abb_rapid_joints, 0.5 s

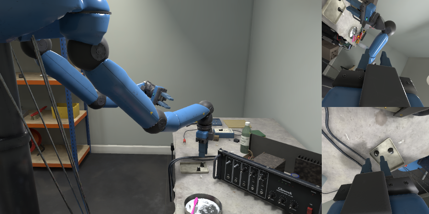R joints -2 36 57 0 -93 71, 643 -198 822, 0 0 -100, -93 -36 0, 28. L joints 0 36 62 82 -101 24, 606 3 1038, -17 -97 -17, 27 -21 94, 34. Torso joints 673. Base. Camera -277 -909 1393, 65 71 -28, 74 -67 0
T_ROB_R: MoveAbsJ [-1.8,36.2,56.7,-0.1,-92.8,70.6], vmax, fine, tool0;
T_ROB_R: g_MoveTo 27.9;
T_ROB_L: MoveAbsJ [0.4,36.1,62.4,81.7,-101.3,24.1], vmax, fine, tool0;
T_ROB_L: g_MoveTo 34.2;
Set_torso [673.0];
Set_base [0.0,0.0,0.0];

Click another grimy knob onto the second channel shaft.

T_ROB_R: MoveAbsJ [-1.9,35.9,52.2,-0.1,-88.1,69.0], vmax, fine, tool0;
T_ROB_L: MoveAbsJ [0.4,36.1,62.3,81.7,-101.3,24.1], vmax, fine, tool0;
Set_base [0.1,0.0,0.0];
